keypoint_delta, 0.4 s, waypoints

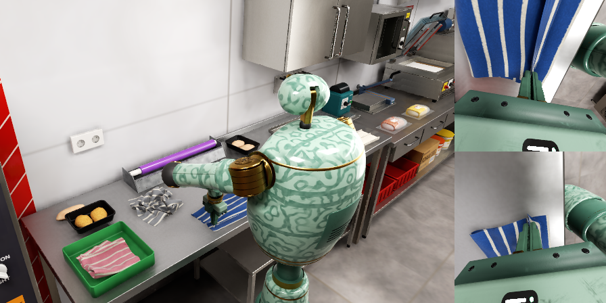R 207 1084 1528, -2 100 2, 67 4 -74, 2. L -29 1081 1321, -2 100 3, 67 4 -74, 2. Base. Camera 1105, 1 48 88, 100 -3 0

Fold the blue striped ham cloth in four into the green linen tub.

R503501497488499513512500486 L503501497510500488489499511 B500500500
